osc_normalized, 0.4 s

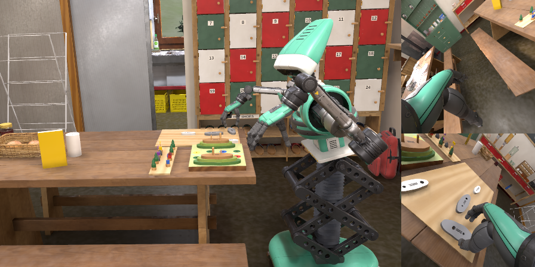R 378 -531 60, 1 0 -100, 100 10 1, 52, tips 15 13 124, 24 80 125, 6 81 125, -10 40 66, -22 39 60. L 374 544 285, -1 0 -100, -100 0 1, 96, tips 15 12 123, 21 -106 124, 4 -106 125, -13 -107 122, -28 -104 102. Base. Camera 626 1753 693, -3 -96 -29, -100 4 -3

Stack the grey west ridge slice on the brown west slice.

[0.001, 0.001, -0.008, 0.000, 0.000, 0.000, -0.09, 0.000, 0.000, 0.000, 0.000, 0.000, 0.000, 0.000, 0.000, 0.000, 0.000, 0.000, 0.000, 0.000, 0.000, 0.000, 0.000, 0.000, 0.000, 0.000, 0.000, 0.000, -1.00, 0.000, 0.000, 0.000, 0.000, 0.000, 0.000, 0.000, 0.000, 0.000, 0.000, 0.000, 0.000, 0.000, 0.000, 0.000, 0.000, 0.000, 0.000]
